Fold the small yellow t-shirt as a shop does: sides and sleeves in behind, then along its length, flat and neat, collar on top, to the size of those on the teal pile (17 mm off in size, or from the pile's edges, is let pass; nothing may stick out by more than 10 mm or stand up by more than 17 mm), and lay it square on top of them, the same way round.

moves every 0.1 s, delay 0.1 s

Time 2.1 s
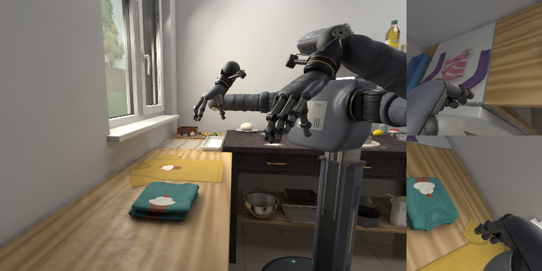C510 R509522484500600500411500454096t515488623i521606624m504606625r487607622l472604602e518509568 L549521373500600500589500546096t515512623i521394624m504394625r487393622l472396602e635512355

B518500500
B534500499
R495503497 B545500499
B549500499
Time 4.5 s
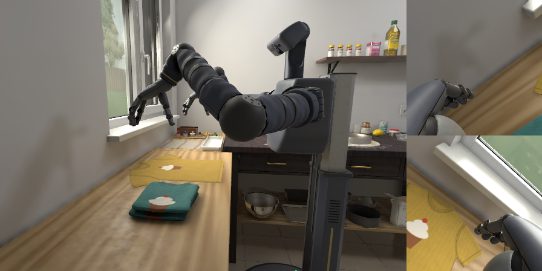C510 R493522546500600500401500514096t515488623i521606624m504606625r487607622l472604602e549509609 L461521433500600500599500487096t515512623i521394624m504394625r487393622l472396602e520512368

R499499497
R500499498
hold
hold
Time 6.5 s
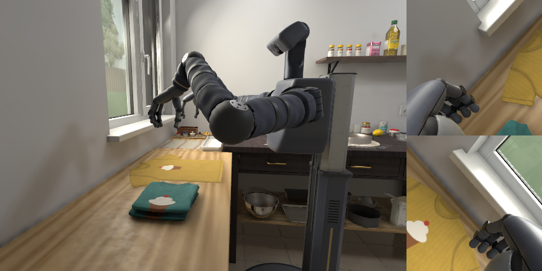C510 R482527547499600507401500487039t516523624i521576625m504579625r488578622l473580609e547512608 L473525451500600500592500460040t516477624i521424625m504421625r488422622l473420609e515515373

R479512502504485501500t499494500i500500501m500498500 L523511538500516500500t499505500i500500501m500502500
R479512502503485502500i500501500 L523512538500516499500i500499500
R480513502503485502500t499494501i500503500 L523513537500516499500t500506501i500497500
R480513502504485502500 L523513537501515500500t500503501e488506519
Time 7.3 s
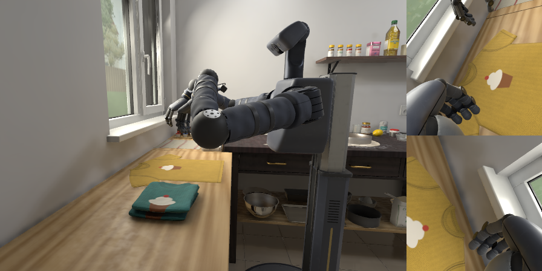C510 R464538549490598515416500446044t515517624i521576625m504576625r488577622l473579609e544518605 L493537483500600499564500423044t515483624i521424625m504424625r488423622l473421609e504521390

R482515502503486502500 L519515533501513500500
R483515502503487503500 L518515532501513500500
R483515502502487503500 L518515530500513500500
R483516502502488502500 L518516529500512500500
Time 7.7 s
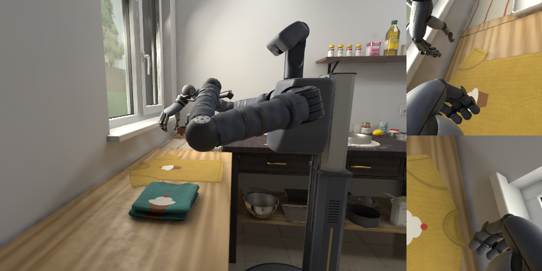C510 R456545550484597516429500430044t515517624i521576625m504577625r488577622l473579609e542522603 L501543496500600499547500412044t515483625i521424625m504424625r488423622l473421609e501526401

R484516502502488502500 L517516529500512500500
R484516502501488502500 L516517528500512500500
R484516502501488502500 L515517527501511500500
R485517502501489502500 L515518526501511500500
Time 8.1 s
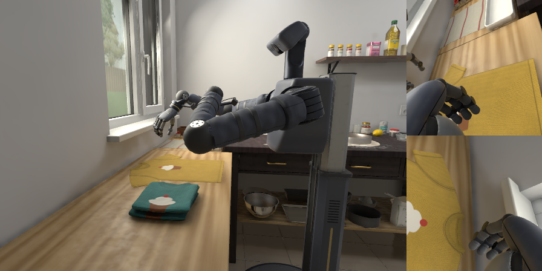C510 R449552551479596515443500418044t515517624i521576625m504577625r488577622l473579609e539525599 L508551509500600500531500405044t515483625i521424625m504424625r488423622l473421609e499531412

R486518501501489502500 L515518526500511500500
R486519501501489502500 L514519526500510500500
R486519501501489502500 L514519525501510500500
R486520502501489502500 L513520524501510500500
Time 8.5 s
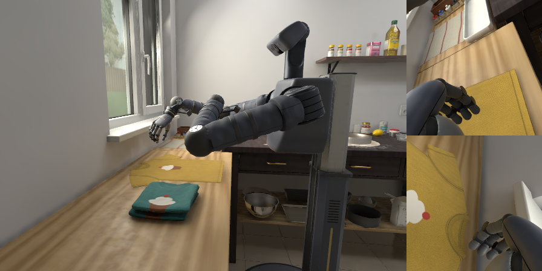C510 R442560552474596512457500410044t515517624i521576625m504577625r488577622l473579609e535528595 L514559520500600500516500401044t515483625i521424625m504424625r488423622l473421609e499535422

R486520501501490502500 L513521523500510500500
R487521501501490502500e491504488 L512522522500509500500
R487521501501491502500 L512522522500509500500
R488519502500492502500 L511521520500508500500e503507516
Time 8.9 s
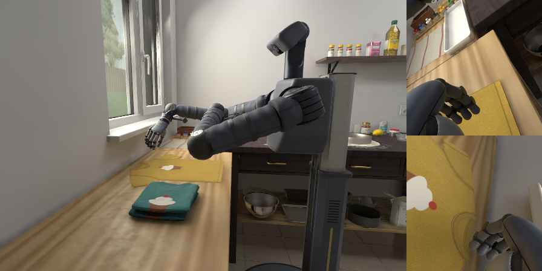C510 R436569552470595509471500404044t515517624i521576625m504577625r488577622l473579609e531530589 L520568530500600499501499400044t515483625i521424625m504424625r488423622l473421609e501540430

R490518501500492502500 L509519517501507500500
R491517501500493501500 L507517514501506500500
R492515500501494501500 L507516512500505500500
R494513500501495501500 L506514511500504500500
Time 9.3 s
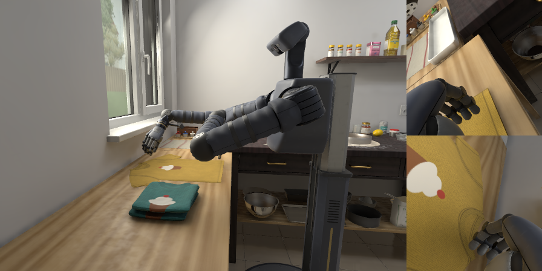C510 R432576552467594506481500402044t515517624i521576625m504577625r488577622l473579609e527532583 L523576536500600499492499400044t515483625i521424625m504424625r488423622l473421609e503543436

R495511500500496501500 L505512509501503500500
R496509500500497500500 L504509507501503500500
R497506500500498500500 L502507505500502500500
R498504500 L502504503
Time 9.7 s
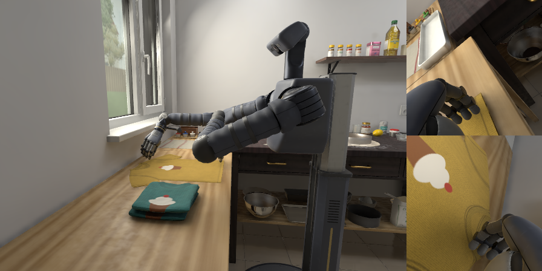C510 R430581552466594504486500401044t515517624i521576625m504577625r488577622l473579609e524533578 L525581540500600500488500401044t515483625i521424625m504424625r488423622l473421609e504545439

R499502500500499500500 L501503502500501500500
hold
hold
R500500500
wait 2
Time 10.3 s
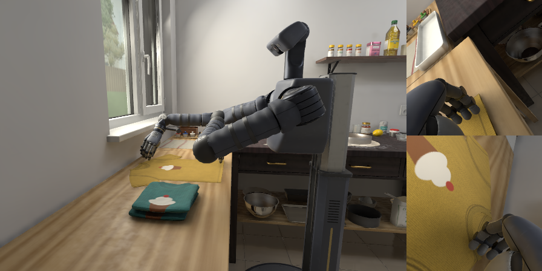C510 R430581553466594504487500401044t515517624i521576625m504577625r488577622l473579609e524533577 L525581540500600500487500401044t515483625i521424625m504424625r488423622l473421609e504545439

R500501500
R500502500 L500501499
R500503500499500500500 L500503499
R500504500498500501500 L501505500
R500505500498500501500 L500505500
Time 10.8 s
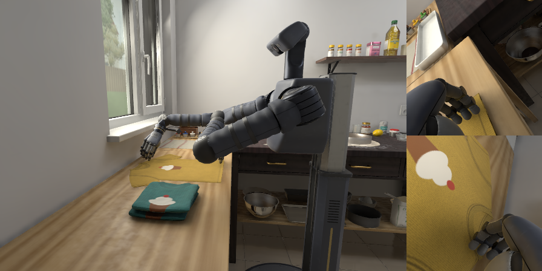C510 R430582553466594503487499401044t515517624i521576625m504577625r488577622l473579609e524533577 L525582540500600500487500401044t515483625i521424625m504424625r488423622l473421609e505546439

R501505500498500500500 L500505500
R500505499498500500500 L500505499501500500500
R500505500498500500500 L500504499
R500504500 L500503499
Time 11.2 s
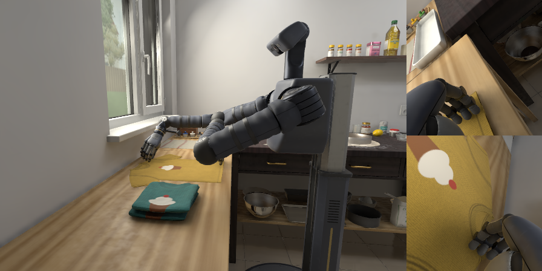C510 R430585552466594500487496401044t515517624i521576625m504577625r488577622l473579609e524535576 L525585540500600501487501401044t515483625i521424625m504424625r488423622l473421609e505547438

R500502500499500500500 L500502500
hold
Rt501500500 L500501500
hold
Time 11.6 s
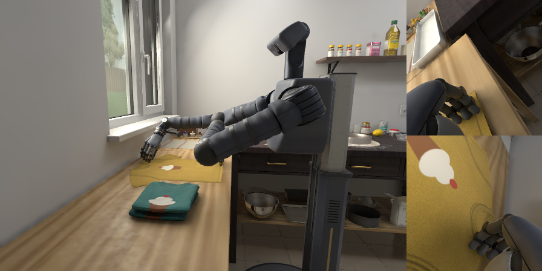C510 R430585552466594499487494401044t514517624i521576625m504577625r488577622l473579609e524535576 L525585540500600501487501401044t515483625i521424625m504424625r488423622l473421609e505547438

hold
R500502500t501504500i500496500m500497500r500496500l500495500 L500501500t500495500i500504500m500503500r500504500l500505500
Rt501505500i500495500m500496500r500495500 L500502500m500504500r500505500
Rm500496500r500495500l500494500 Lt500495500i500504500m500504500r500505500l500505500
R500502500t501504500i500495500m500496500r500495500l500495500 Lt500495500i500504500m500504500r500505500l500505500
Rt501504500i500495500m500496500r500495500l500495500 Lt501495500i500504500m500504500r500505500l500505500
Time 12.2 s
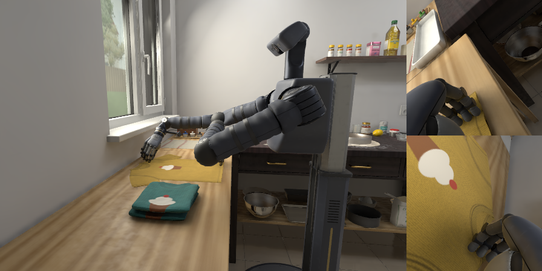C510 R430585552466594499487495401036t514521624i521572625m504572625r488572622l473573609e524535576 L525585540500600501487501401037t514479625i521428625m504427625r488428622l473426609e505547438

Ri500495500m500496500r500495500l500495500 Lt501495499i500504500m500504500r500505500l500505500
Rt501504500i500495500m500496500r500495500l500495500 Lt501495499i500504500m500504500r500505500l500505500
Rt501504500i500495500m500496500r500495500l500495500 Lt500495500i500504500m500504500r500505500l500505500
Rt501504500i500495500m500496500r500495500l500495500 Li500504500m500504500r500505500l500505500
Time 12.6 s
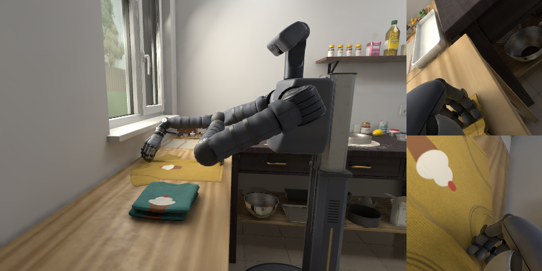C510 R430585552466594499487494401028t514524624i521566625m504567625r488565622l472567609e524535576 L525585540500600501487501401027t515474624i521432625m504432625r488434622l472433609e505547438

Rt501504500i500494500m500496500r500495500l500495500 Lt500497500i500504500m500504500r500505500l500505500
Rt501505500i500494500m500496500r500495500l500495500 Lt500495500i500505500m500504500r500505500l500505500
Ri500494499m500496500r500494500l500495500 Lt500495500i500505500m500504500r500505500l500505500
Rt500505500i500493499m500496500r500494500l500495500 Lt500495500i500505500m500504500r500505500l500505500
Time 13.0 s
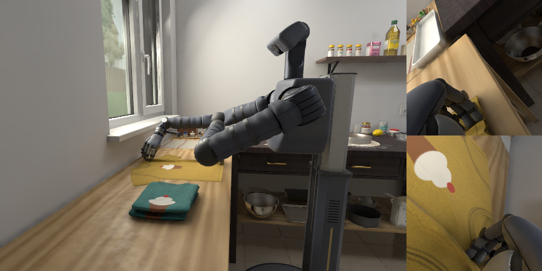C510 R430585552466594499487494401018t515528624i521560626m504562625r488559622l472560609e524535576 L525585540500600501487501401018t515471624i521437625m504437625r488440622l472439609e505547438

Rt500505500i500494500m500496500r500494500l500495500 Lt500495500i500505500m500504500r500505500l500505500
Rt500505500m500496500r500494500l500495500 Lt501494500i500505500m500504500r500506500l500505500
Rt500505500i500494500m500496500r500494500l500495500 Lt501494500i500505500m500504500r500506500l500505500
Rt500505500i500493499m500496500r500494500l501495500 Lt501494500i500506500m500504501r500506500l500505500
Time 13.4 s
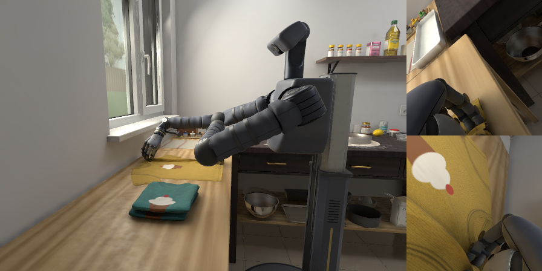C510 R430585552466594499487494401008t515534624i521555626m504557625r488552622l472554609e524535576 L525585540500600501487501401008t514466625i521443626m504442625r488447622l472446609e505547438

Rt500505500i500492498m500496500l501496500 Lt500493499i500506499m500504500r500505499l500505500
Rt500506500m500496500 Lt500492499i500507499m500505500
Rt500507499i500497499m500495500 Lt500496499i500507499m500506500
Rt500505499m500495500 Li500502499m500506500
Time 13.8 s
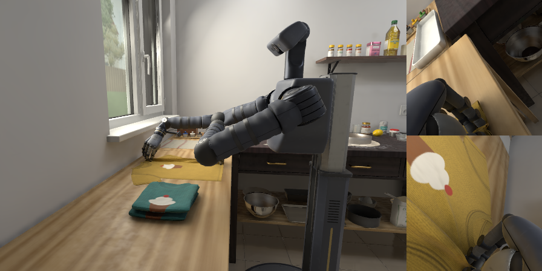C510 R430585552465594499487494401001t515537625i521551626m504553625r488547622l473549609e524535576 L525585540500600501487501401003t514464626i521447626m504446626r487452622l472451609e505547438

Rt500502499m500495500 Lm500507499
Rt501511497i499494498m500498499 Lt502479493i499509496m500504497r500501500
Rt503525490i498486494m500496496 Lt504465486i498517493m501507495
Rt505538481i498479490m501492494 Lt506455477i498522489m501510493
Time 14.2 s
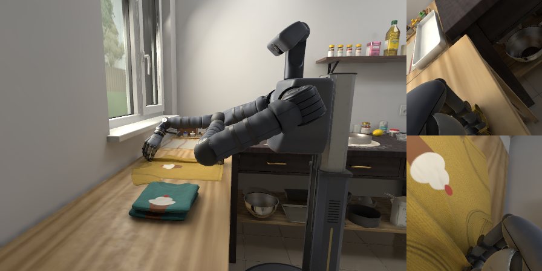C510 R430585552465594499487494401000t515537625i521552626m504550626r488547622l473549609e524535576 L525585540500600501487501401001t514466626i521450625m504449626r487453621l472451609e505547438

Rt506541478i498477488m501491494
Ri499476489 Lt506456477
Li497524488
Rm501491495
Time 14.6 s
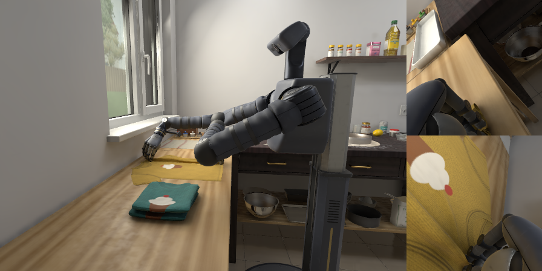C510 R430585552465594499487494401000t515539625i522552626m504550624r488547622l473549609e524535576 L525585540500600501487501401000t514463625i521448626m502449625r487453622l472451609e505547438

Rm501490495
hold
R500502501 L500501500
R500500500 L500499500
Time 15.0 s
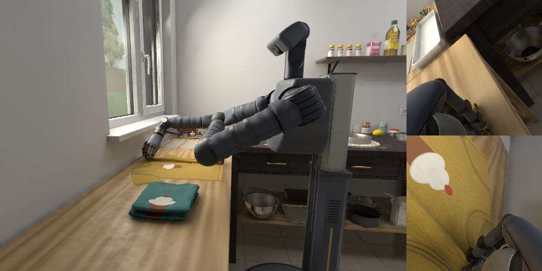C510 R430585552465594499487494401000t515539625i522552626m505550625r488547622l473549609e524535576 L525585540500600501487501401000t513463625i522448626m502449625r487453622l472451609e505547438

R501496500 L501496500
R501491500 L501492499
R502486499 L502486499
R502482498 L503483498
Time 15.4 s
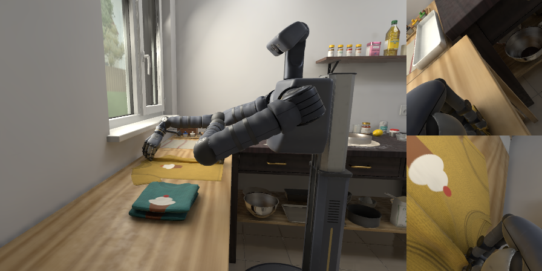C510 R430583552466594499487494401000t515539625i522552626m505550625r488547622l473549609e525534578 L525583540500600501487501401000t513462625i522448626m502449625r487453622l472451609e504546438

R502480497 L504480497
R502478497 L503478497
R503478497 L503478497
R503477497e502490508 L504477497
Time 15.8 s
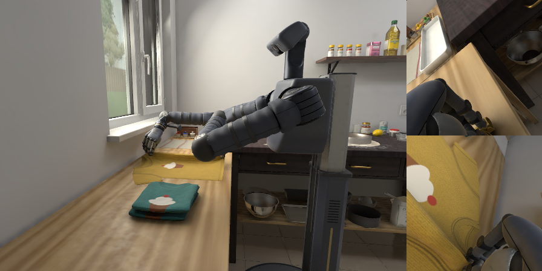C510 R431574551466594499487494401000t515539625i522552626m505550625r488547622l473549609e525532581 L526574538500600501487501401000t513462625i522448626m502449625r487453622l472451609e503542439

R502477497e501489506 L503477496
R502477496e500489505 L503477496
R503477496500501500500 L502477494500501500500
R503476497 L503476493
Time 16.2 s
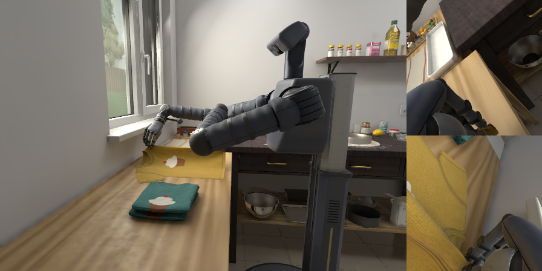C510 R432564550466594499487494401000t515539625i522552626m505550625r488547622l473549609e526527584 L528564537500600501487501401000t513462625i522448626m502449625r487453622l472451609e501537439

R502476497500501500500 L502476492499502500500
R502476497500502500500 L502477491
R503476497500502500500 L502476490500502500500
R503475498500503500500 L502476489500503500500
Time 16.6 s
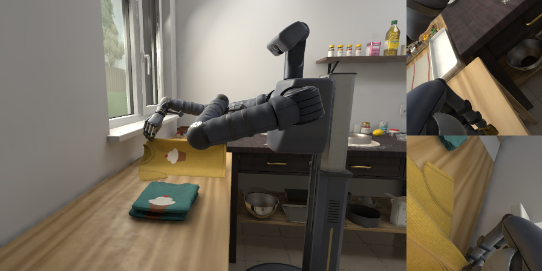C510 R433554548466594500484495401000t515539625i522552626m505550625r488547622l473549609e526523585 L529554533500600500484500401000t513462625i522448626m502449625r487453622l472451609e499531438

R503476498500503500500 L501476488499503500500
R502477497500503500500 L501476488499503500500
R502478497500503500500 L501478489500503499500
R502481498 L501481489500502499500
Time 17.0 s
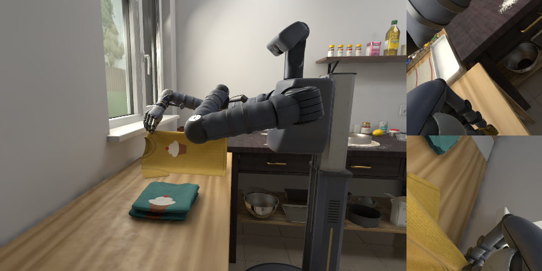C510 R434543547466594502480495402000t515539625i522552626m505550625r488547622l473549609e526519587 L529543528500600500480500402000t513462625i522448626m502449625r487453622l472451609e497526436

R502484498500502500500 L500485491500502500500
R502488498 L500488493
R501492499500501500500 L500492496499501500500
R500495500 L501495497499501500500
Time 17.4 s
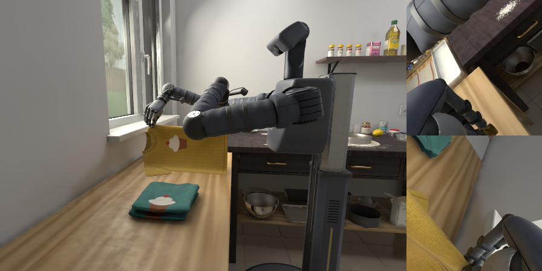C510 R435537547466594503477495403000t515539625i522552626m505550625r488547622l473549609e526517587 L529537524500600500477500403000t513462625i522448626m502449625r487453622l472451609e496523435

hold
hold
L500500500
hold
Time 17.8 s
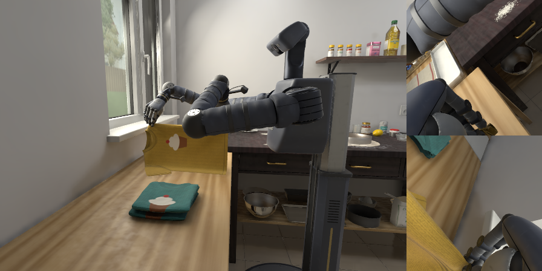C510 R435536547466594503477495403000t515539625i522552626m505550625r488547622l473549609e526517587 L529536524500600500477500403000t513462625i522448626m502449625r487453622l472451609e496523435

hold
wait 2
R501498500500501500500 L500498499
R501496500 L500496499
R501493501500501500500 L500493497499501500500
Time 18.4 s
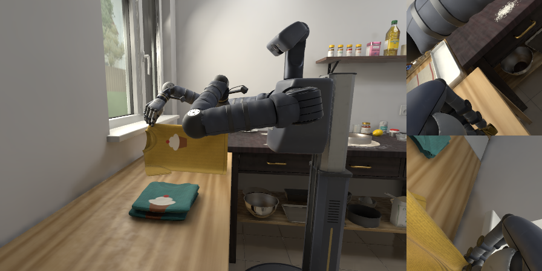C510 R435536547466594503476495403000t515539625i522552626m505550625r488547622l473549609e526517587 L529536524500600500477500403000t513462625i522448626m502449625r487453622l472451609e496522434

R500490502500502500500 L500491496499502500500
R500486503499503500500 L499487494499503501500
R501483503499503500500 L498484492498504501500
R502480504499504501500e503487506 L497480491498504501500
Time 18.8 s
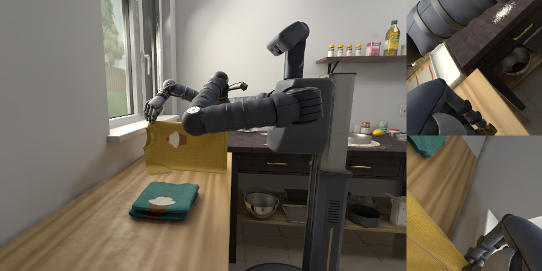C510 R435531548466594503473494404000t515539625i522552626m505550625r488547622l473549609e526514587 L528531522499600498473498404000t513462625i522448626m502449625r487453622l472451609e496519434

R502477505499505501500e504487506 L497478489497505501500
R502475506499506501500 L496475487496506501500
R502473507498507500500 L494473485496507501500
R502471508498508500500 L492471483496508501500e498474495
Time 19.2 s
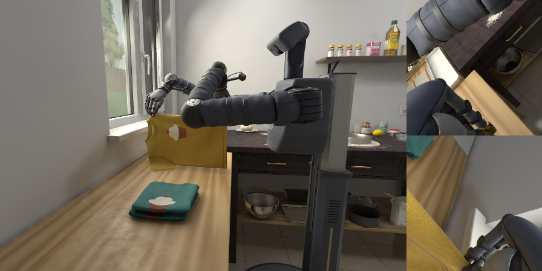C510 R436521550465594505466492406000t515539625i522552626m506550625r488547622l473549609e527509589 L527521517497600494466493406000t513462625i522448626m502449625r487453622l472451609e495512434

R502470509498509501500 L491470482495509502500e500462489
R503471509499510501500 L490471481495510502500e502457485
R504474510498510501500 L490473481495510502500e504460483
R504476510498510501500 L488476480495510503500e505466486
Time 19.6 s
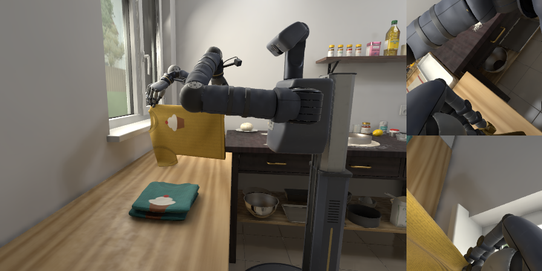C510 R437509554465593507453489412000t515539625i522552626m506550625r488547622l473549609e529503591 L522509509494599488453486413000t514462625i522448626m502449625r487453622l472451609e496495428

R505479510498511501500 L487480480495510503500e506471488
R506481510498511501500 L485482480495511503500e506476490
R506483510498512502500 L483483480494512504500e505482494
R506484510498512501500 L481484479494512505500e505484495
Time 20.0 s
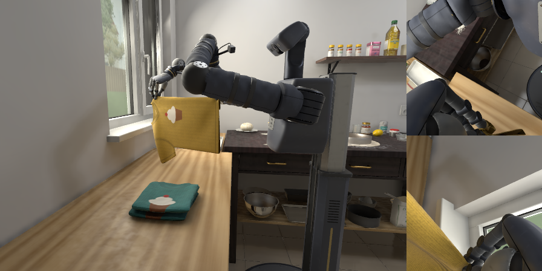C510 R439500559465593509440485421000t515539625i522552626m506549625r488547622l473549609e532500595 L516500500486597482441478423000t514462625i522448626m502449625r487453622l472451609e498485423

R506485511497513501500 L479485479494513505500e507480493
R506485511497513501500 L477485479494513505500e510474490
R507486509497513501500 L475486479494514506500e512473489
R508487509496514501500 L473487479495514507500e512475491
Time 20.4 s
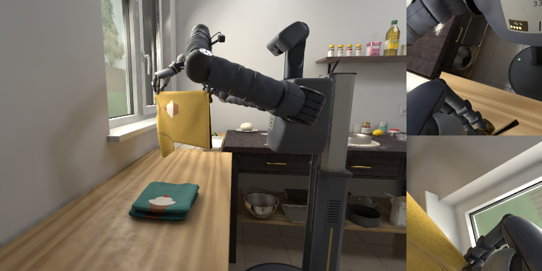C510 R442494563465593512426481435000t515539625i522552626m505549625r488547622l473549609e535498598 L506493491475594478429467438000t514462625i522448626m502450625r487453622l472451609e502475420

R509488509496514501500 L471489480495514507500e512477492
R509490508497514501500 L470491482495515507500e512479493
R510492508497514501500 L470492483496515506500e512481495
R510494507497513501500 L470494485497514506500e511483495
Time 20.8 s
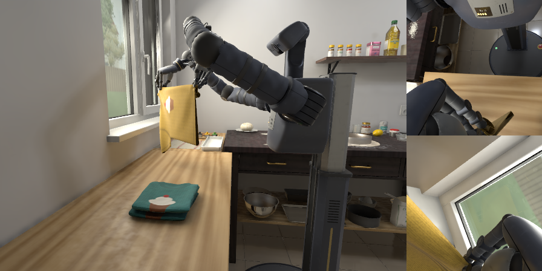C510 R446489567467593514415477453000t515539625i522552626m505549625r488547622l473549609e539496601 L493489482461590478421456457000t514461625i522448626m502450625r487453622l472451609e507466417

R511496506497513501500 L471497487498514506500e510485496
R511498504497512501500 L471499488498513505500e509486498
R511500504497512502500 L471500489498513505500e509488500
R511500503497512502500 L472500492499513505500e506491501
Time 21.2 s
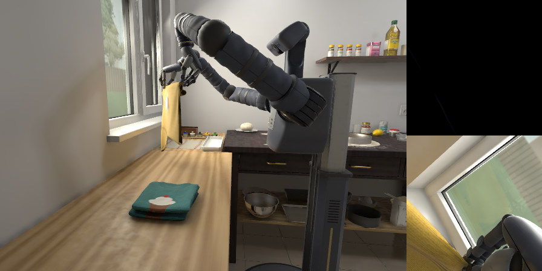C510 R450487569468593516408473471000t515539625i522552626m505549625r488547622l473549609e543496604 L479488477451586484418449474000t514461625i522448626m502450625r487453622l472451609e511460416

R512501503498512501500 L472501493499513505500e502497503
R512501502498512501500 L471501493499513504500e502497504
R511502500498511502500 L472501494499512504500e501498505
R510501500498510502500 L474501496500511504500e498501505
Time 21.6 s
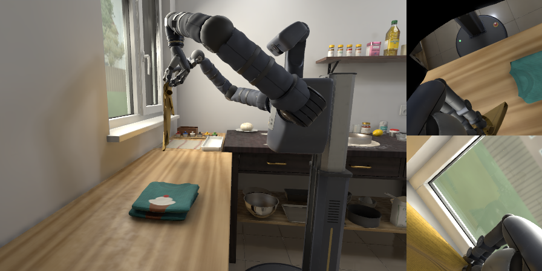C510 R455488571468593518405470489000t515539625i522552626m505549625r488547622l473549609e546496606 L466488474444583493418444491000t514461625i522448626m502450625r487453622l472451609e511459417

R510502500498510501500 L476503497500511503500e496505506
R509502499498509501500 L478503498500509503500
R508502498499507501500 L481502499500508502500
R506502499499506501500 L485502499500507502500
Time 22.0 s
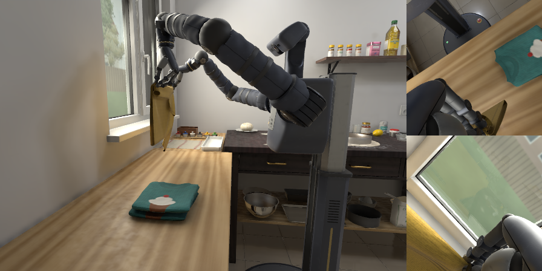C510 R459489570468593520406467503000t515539625i522552626m505549625r488547622l473549609e547496606 L456489474440580502420440503000t515460625i522448626m502450625r487453622l472451609e510461420

R506502499499505501500 L488502500500506502500
R505502499499504500500 L490502500500504501500
R503502499500503500500 L492501500500503501500
R502501499500502500500 L494501500500502501500
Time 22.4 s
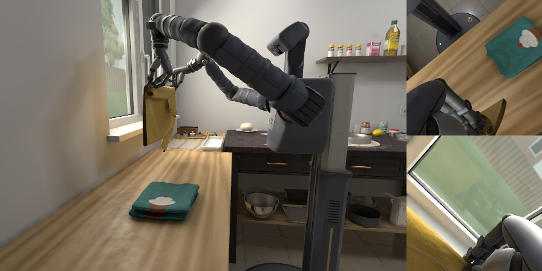C510 R462490570469593521406466511000t515539625i522552626m505549625r488547622l473549609e547496606 L451490474439579507421439509000t515460625i522448626m502450625r487453622l472451609e508463422

R501501500500502500500 L497501500
R501500500 L499500500500501500500
hold
hold
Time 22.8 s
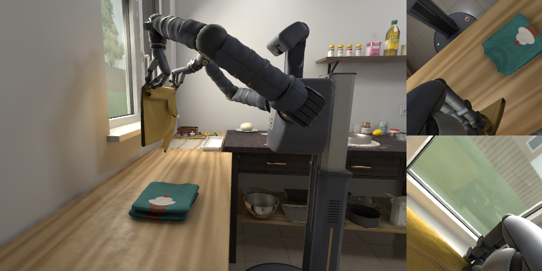C510 R462490570469593522407466513000t515539625i522552626m505549625r488547622l473549609e547496606 L449490474439579508422438510000t515460625i522448626m502450625r487453622l472451609e508463423

hold
hold
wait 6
Re503497502 L500501500e500496497
Re504495503 Le499493495
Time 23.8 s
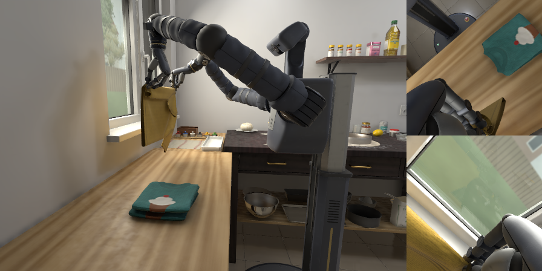C510 R462490570469593522407466512000t515539625i522552626m505549625r488547622l473549609e547496606 L449490474439579508422438511000t515460625i522448626m502450625r487453622l472451609e508462422

Re504495503 Le498492494
R500501500e504495504 Le498492493
Re505492504 Le497491493
Re505491504 Le497490492
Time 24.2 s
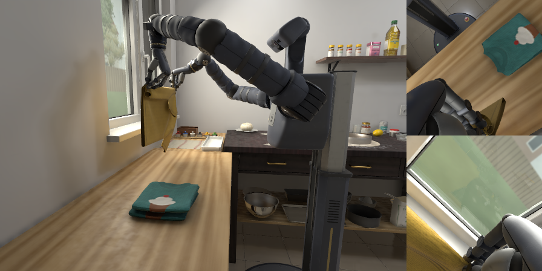C510 R462490570469593522407466512000t515539625i522552626m505549625r488547622l473549609e548493608 L449490474439579508422438510000t515460625i522448626m502450625r487453622l472451609e507458420

Re505491504 Le497488492
Re507489504 Le497487492
R501501500e506489505 Le497487492
Re506489504 Le496487493
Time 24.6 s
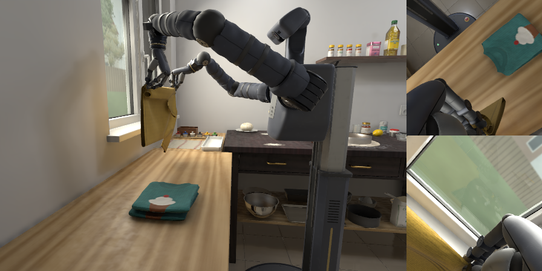C510 R462490570469593522407466512000t515539625i522552626m505549625r488547622l473549609e550488610 L449490474439579508422438510000t515460625i522448626m502450625r487453622l472451609e506453417

Re506488504 Le496487493
R500500500e506488504 Le497488494
Re505489503 Le497488495
Re504490503 Le498489495
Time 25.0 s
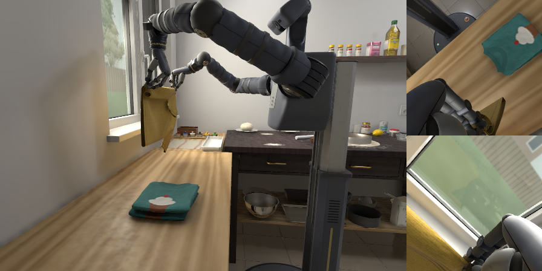C510 R462490570469593522407466512000t515539625i522552626m505549625r488547622l473549609e552483611 L449490474439579508422438511000t515460625i522448626m502450625r487453622l472451609e504448414

Re504490502 Le498490496
R500499500e504491502 Le498492497
Re503493502 L501499499e499493498
Re502495501 Le499495498
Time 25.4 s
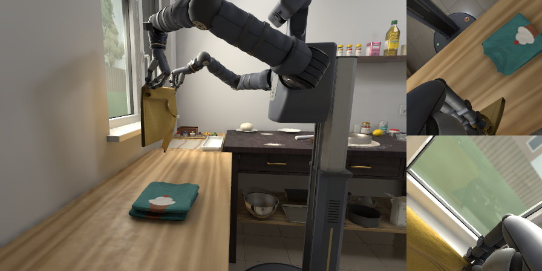C510 R462490570469593522407466512000t515539625i522552626m505549625r488547622l473549609e554479612 L449490474439579508422438510000t515460625i522448626m502450625r487453622l472451609e503444413

L500498500
hold
L500500500
hold
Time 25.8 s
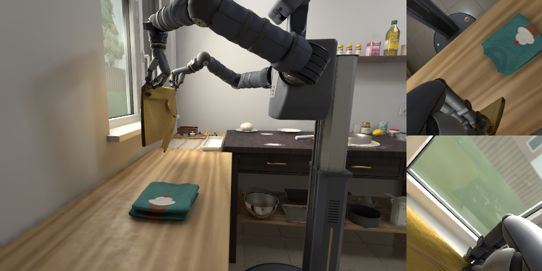C510 R462490570469593522407466512000t515539625i522552626m505549625r488547622l473549609e554478612 L449490474439579508422438511000t515460625i522448626m502450625r487453622l472451609e503443413

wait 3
R499499500 L499499500
R497499500500500501500 L497499500500500501500
R494500500 L494500501500500502500
R492500501 L492500501500500503500
